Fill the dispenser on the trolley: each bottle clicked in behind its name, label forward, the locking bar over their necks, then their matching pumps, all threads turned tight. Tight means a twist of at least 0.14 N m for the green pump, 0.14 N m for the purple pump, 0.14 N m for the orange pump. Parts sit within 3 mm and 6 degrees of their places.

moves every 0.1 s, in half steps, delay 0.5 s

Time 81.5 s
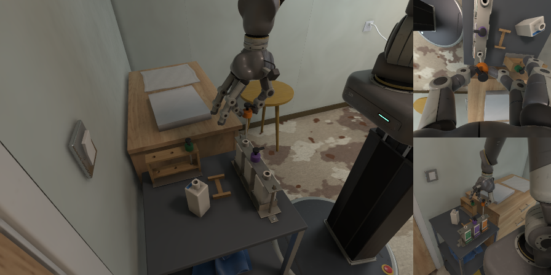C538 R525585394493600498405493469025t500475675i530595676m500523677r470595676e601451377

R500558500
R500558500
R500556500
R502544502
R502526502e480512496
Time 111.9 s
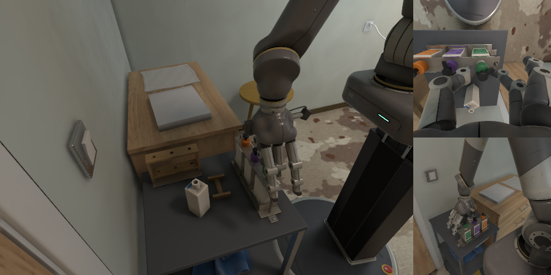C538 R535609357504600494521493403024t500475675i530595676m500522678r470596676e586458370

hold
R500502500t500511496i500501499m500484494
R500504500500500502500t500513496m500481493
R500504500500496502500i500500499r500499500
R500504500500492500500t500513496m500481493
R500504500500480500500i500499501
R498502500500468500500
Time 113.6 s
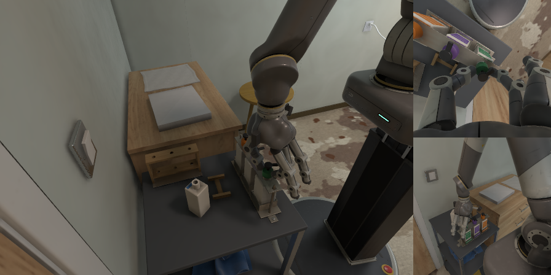C538 R534611357506600496573493432023t500476675i530594677m500522678r470595676e583459373

R500506500
hold
hold
R500502500500518500500
R500502500500538500500
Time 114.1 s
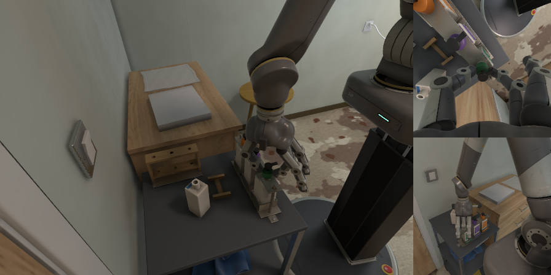C538 R534612357507600498590493457023t500476675i530594677m500522678r470595676e581460374

R500502500500566500500e508500484
R500502500500590500500
R500502500500604500500
R502502500500608500500
R502502500500608500500e517498474
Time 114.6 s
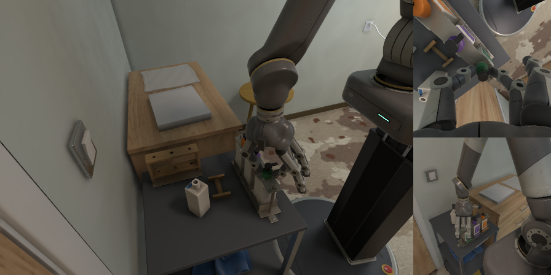C538 R534612357506600498585493448023t500476675i530594677m500522678r470595676e581460374

R502502500500608500500
R502502500500610500500
R502502500500610500500
R502502500500608500500e523506455
R502502500500608500500
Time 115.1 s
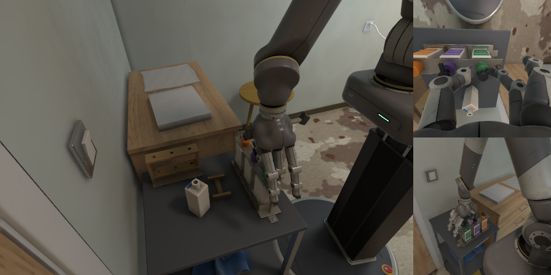C538 R535612357502600494514493401023t500476675i530594677m500522678r470595676e584459370

R502502500500606500500
R500502500500600500500
R500502500502576500500
R500502500502550500500
R500502500500526500500
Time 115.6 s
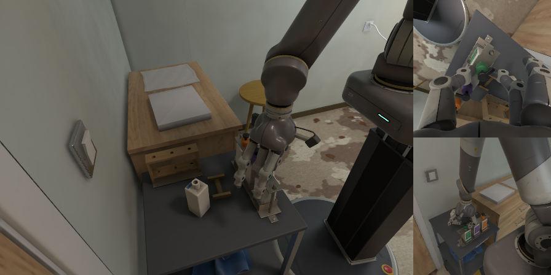C538 R535613357496600495423493437023t500476675i530594677m500522678r470595676e589460361

Re504504490
hold
hold
Rt500509497m500485495
R500500500t500503499m500495499
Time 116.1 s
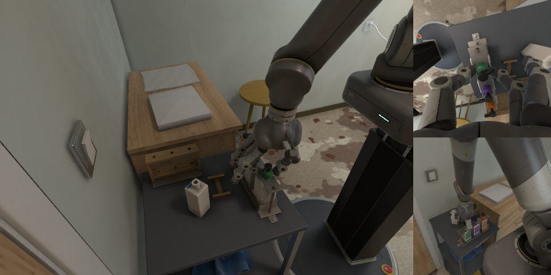C538 R535613357493600499400493502023t500476675i530594677m500522678r470595676e595462349

Rt500499500m500501500
R500498500t500498500m500502500
R500482502t500497500m500503500
R500464500500496500500t500496500m500504500
R502454500500480500500t500495500i500515492m500505500r500514493
R500454500500458500500i500517491r500520489
R498470502502430500500i500517490r500517490
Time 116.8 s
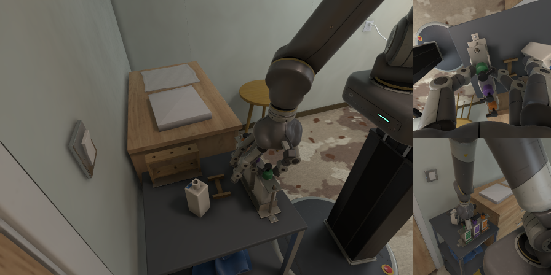C538 R535613357493600499400493503025t500475675i530594677m500523678r470595676e595463348

R498486502502408500500i500516489r500515489
R498496500500398500500i500514490r500512491e483490538
R498498500500398500500i500510492
R498500500500398500500i500505495r500506496
R498500500500398500500i500503497
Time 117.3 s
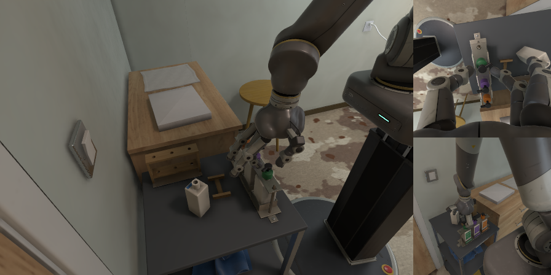C538 R535603357493600498401493487036t500470676i530605671m500529678r470606671e601457355

R500500500500398500500i500504496
R500500500500396500500e484502514
R498504500500398500500r500502498
R498512500500404500500
R498530500500426500500
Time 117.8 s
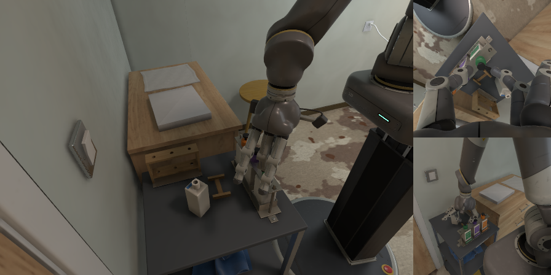C538 R535602357497600494453493412038t500469676i530622660m500530678r470624658e598455366

R500546500498452500500t500504500i500503497m500496500r500502498
R500546500498478500500t500511500m500489500
R500536500t500503500i500502498m500495499r500501499
R502520500t500502500i500503497m500498500r500502498
Rt500501500m500497499
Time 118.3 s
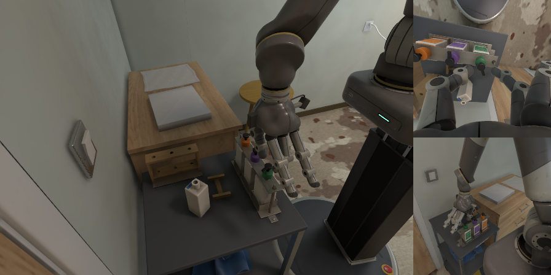C538 R535603357503600494546493412038t500469676i530622660m500530678r470623659e592455370

R502502502500500500500t500508498i500501499m500488497r500500499
Rt500513496i500498502m500481494r500496503
Rt500514495i500494505m500479492r500493505
R500500500i500493505r500494505
R500500500500502500500i500492506r500496503
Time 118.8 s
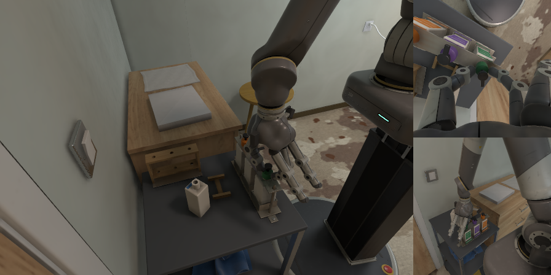C538 R534613357505600494565493424027t500473676i530621661m500524678r470622660e583460369

R500500500500516500500i500494504r500498501
R500500500500534500500i500494504r500498501
R500502500500562500500e512500480
R502502502500588500500i500495503r500495503
R502500500500600500500
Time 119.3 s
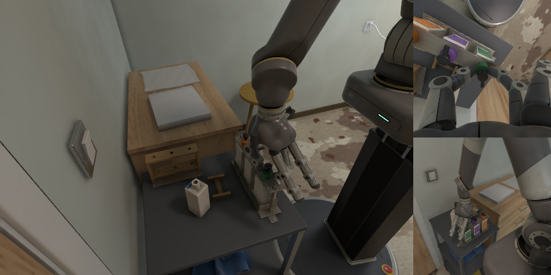C538 R534613357505600494565493424024t500475675i530615665m500522678r470611668e583460369

R502500502500602500500
R502502502502604500500i500497501r500496502e521502461
R502502500502604500500
R502500500500604500500i500497502r500497501
R502502500500604500500i500495502r500497501e525512447
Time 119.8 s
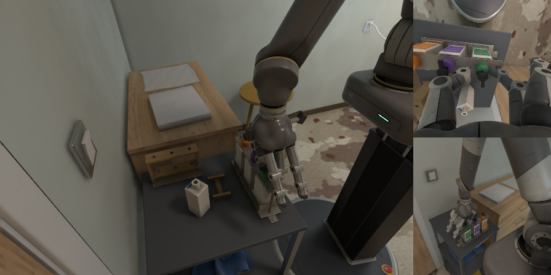C538 R534613357501600493524493403024t500475675i530607671m500522677r470608670e585460365

R500502500500602500500r500496502
R502500500500602500500i500498501r500495502
R500502500500604500500i500497501e532528429
R500502500502604500500
R500500498502600500500
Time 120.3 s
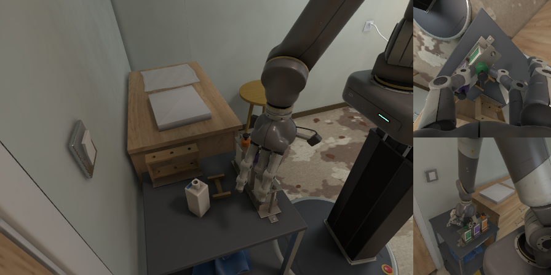C538 R535613357495600495432493427024t500475675i530602673m500522678r470601674e591461356

R500502500500594500500
R500502500500572500500
R500500500500546500500
R500500500500522500500
hold
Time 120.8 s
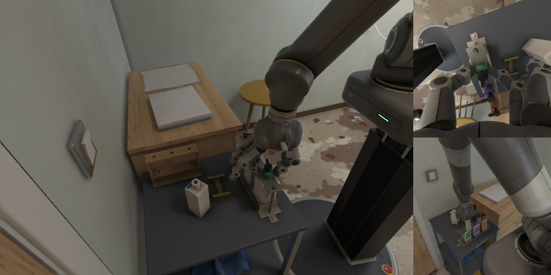C538 R535613357493600501402493518024t500475675i530596676m500522677r470595676e599467338

hold
Rt500510497m500485495
Rt500503499m500495498
R500498502t500499500m500501500
R500496500t500498500m500502500
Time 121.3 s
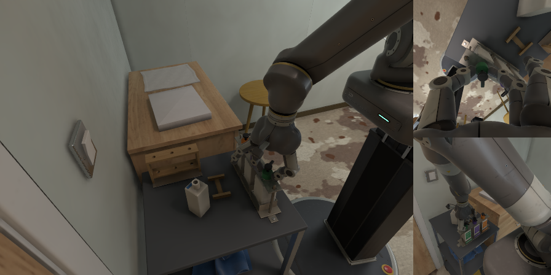C538 R535613357495600505428493569024t500475675i530595676m500522677r470595676e603475327

R500480500500496500500t500497500m500503500e516494502
R500460500500486500500t500496500m500504500e524478515
R502446500500454500500i500502499m500504500r500502499e525454547
R500444502500424500500i500515492m500503500r500515492
R500458504500406500500t500498500i500517491m500502500r500520489
R500474502502396500500i500516490r500520488
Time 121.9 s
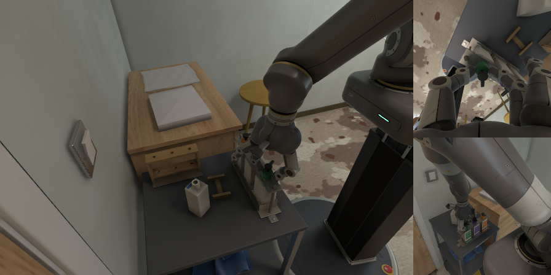C538 R535612357495600505428493569028t500473675i530595676m500524678r470595676e603474327

R498486500502394500500i500515489m500501500r500515489
R498494500500394498500i500513490r500510492e477476563
R498498502500396498500i500509493r500507494
R500498500500398500500i500506496
R500498500500400500500
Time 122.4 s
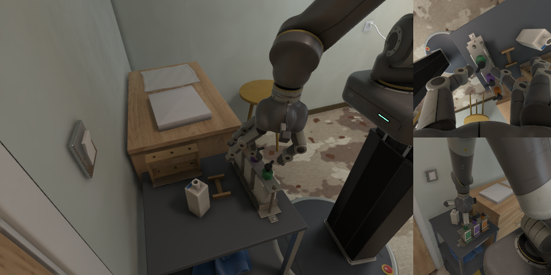C538 R535600357493600501401493514036t500469676i530609669m500529678r470611668e609462343

R498500502500400500500
R498500500500400500500e480498520
R498500500500400500500
R500502498500398500500
R498504500500400498500
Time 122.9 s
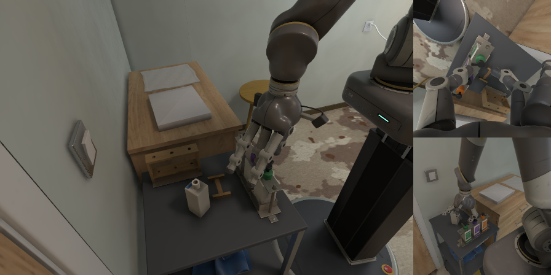C538 R535598357495600495436493424037t500469676i530624658m500529678r470624657e603455361

R498510500500398498500e476508505
R498520500500396500500e472510499
R500536498500402500500e462516495
R500552500498416500500e452524491
R498556500498442500500t500509500m500491500e452524493
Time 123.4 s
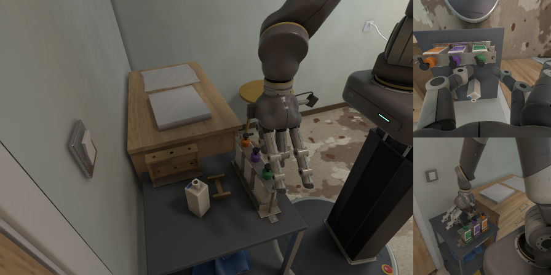C538 R535598357501600493527493404037t500469676i530625657m500529678r470624657e598454368

R500546500500472500500t500501500m500498500e458520501
R500528500500490500500t500506499i500497503m500491498r500498502e474512507
Rt500505500i500500499m500495500r500500499
R500502500t500504500i500500499m500501500
R500500500t500499500i500502498m500501500
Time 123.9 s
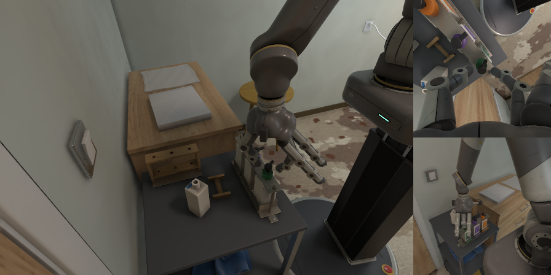C538 R534608357507600497592493461037t500469676i530625657m500529678r470624657e588458367

Rt500504498i500499501m500492497r500502498
Rt500508497i500496504m500483495r500499501
Rt500512496i500493506m500479493r500496504
R500500500500510502500i500492506r500493505
R500500502500526502500t500512496i500492506r500493505e498496510
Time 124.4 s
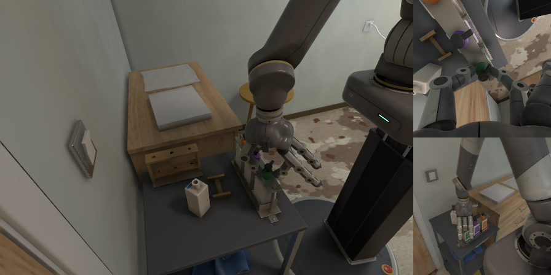C538 R534613357507600497595493468027t500474676i530623658m500525678r470621661e582461368

R500500502500552500500t500512496i500492506r500492505
R498500502500580500500i500492505r500492505
R500500502500596500500i500492505r500492505
R500500502500604500500i500492505m500481493r500492505
R500502502500606500500i500492505r500493504e517500474
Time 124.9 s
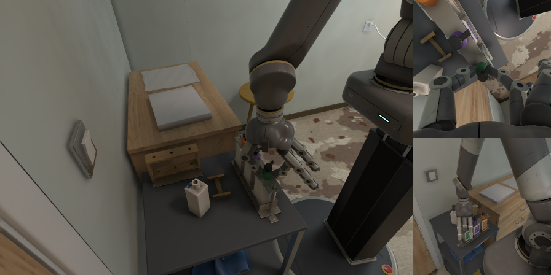C538 R535613357506600497593493463024t500475675i530617663m500522677r470614666e582461367

R502500502500604500500i500492505
R502500502500604500500i500492504
R502502502500604500500e521504463
R502500502500604500500
R502500502500606500500i500497501r500498501
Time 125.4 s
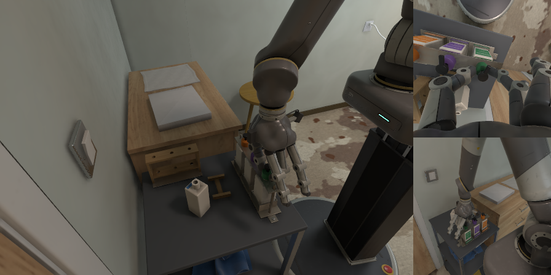C538 R534613357502600493535493407024t500475675i530605671m500522677r470603673e584460366

R502502502500606500500e527514445
R502502500500604500500
R504502498502604500500
R502502498502604498500
R502502498500602500500e530536427
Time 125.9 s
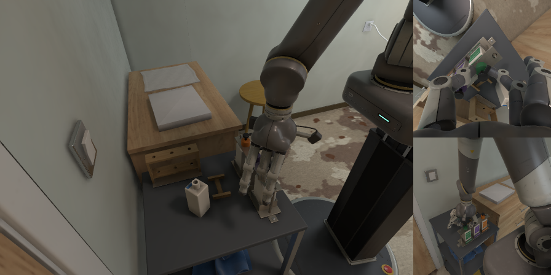C538 R535613357495600494440493420024t500475675i530596676m500522677r470599675e590461357

R500502498500600500500
R500502498500582500500
R500502500500556500500
R502500500500532500500
hold
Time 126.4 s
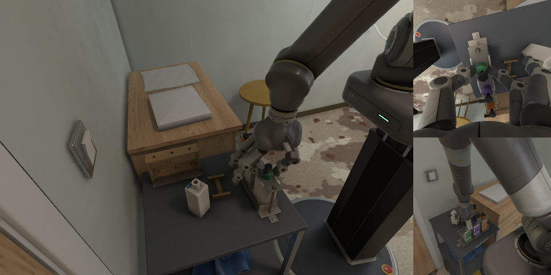C538 R535613357493600501401493509024t500475675i530594676m500522677r470598675e598466341

hold
Rm500482493
Rt500505498m500491497
R500498500t500499500m500500501
Rt500498500m500501500
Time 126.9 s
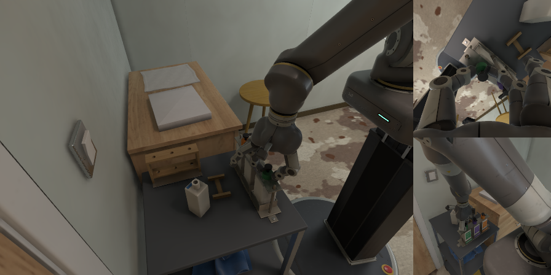C538 R535613357494600505421493561024t500475675i530594676m500522677r470598675e603474328

R500496500t500497500m500502500
R502482500500494500500t500496500m500503499e512494504
R502468502500482500500m500503499
R500460500500450500500i500507497m500503500r500506497
R498460502500420500500t500498500i500516491m500503500r500515491
R498470504500404500500i500517491m500502501r500516490
R500482502500398498500t500498501i500516490r500514490
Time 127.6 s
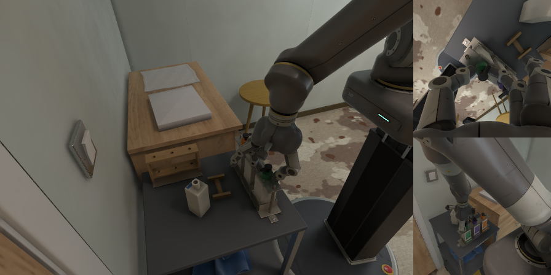C538 R535613357494600505421493561028t500473675i530594676m500525678r470598675e603474328

R498490500502396500500i500514490r500513490e482470566
R498496500500396500500i500512491r500511491e481480556
R500498500500398498500i500509493
R498498502500398500500
R498500500500396500500
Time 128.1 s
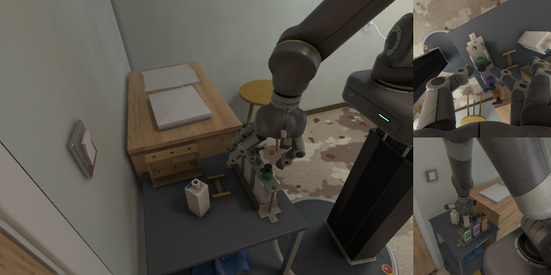C538 R535604357493600501401493510036t500470675i530607670m500528677r470609669e606462343

R498500500500396500500r500501499e477496531
R498500500500396500500i500501499
R498500500500396500500
R498500502500398498500
R498504500500398498500e478504513
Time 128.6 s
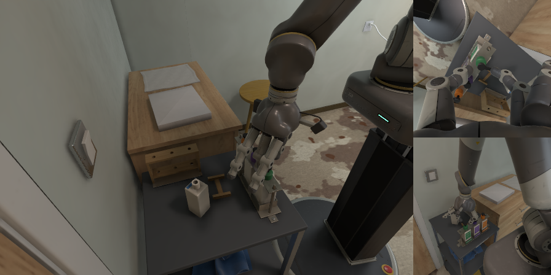C538 R535602357495600495438493422038t500468676i530624657m500529678r470624658e600456359

R498510498500396500500
R498516498500398500500
R500530502500406500500e466514499
R500540500498420500500t500505500m500496500e462518493
R500540498498450500500t500508500m500493500e464518501
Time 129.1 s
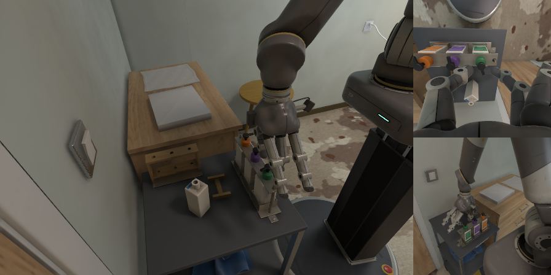C538 R535602357502600494533493406038t500468676i530624658m500529678r470624657e594456367

R500534500500478500500t500505499i500500499m500494499r500499501e468516507
R500520502500492500500t500503500i500501499m500497500r500501500e482508506
Rt500506500i500502498
Rt500505499i500503497m500493498r500498502
Rt500509497i500499501m500484495r500494505
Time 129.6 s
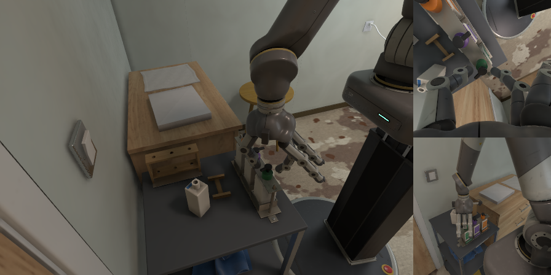C538 R534609357507600497595493469037t500469676i530623658m500529678r470624657e586459368

Rt500513495i500495504m500478492r500492507
Ri500492506r500491507
R500500500500504500500t500513495i500492506m500478492r500493505
R500500500500516500500i500492506m500479492r500494504e498498506
R500500502500532500500i500492505r500494504
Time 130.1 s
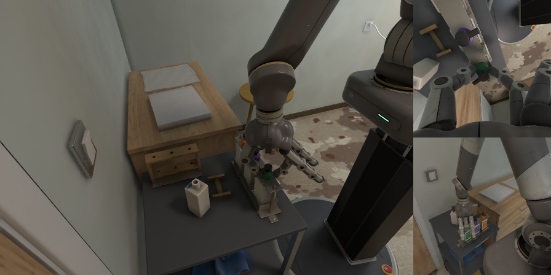C538 R534614357507600498598493479026t500475676i530621660m500525678r470624658e581461369

R500500502500558500500r500493504
R500500502500580500500i500497502r500493504
R502500502500592500500i500495503r500494503
R502500502500598500500r500494503
R502500502500600500500i500497501r500494503
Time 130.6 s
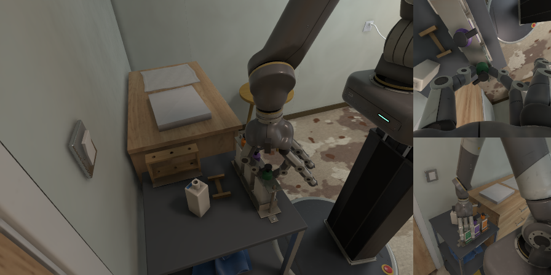C538 R534614357507600498596493474024t500476676i530612667m500523678r470611668e581461369

R502500502500600500500i500498501r500495503
R502500502502598500500i500498501r500496502
R502500502502598500500i500496502r500497501e521502463
R504500502500598500500
R504500502500600500500
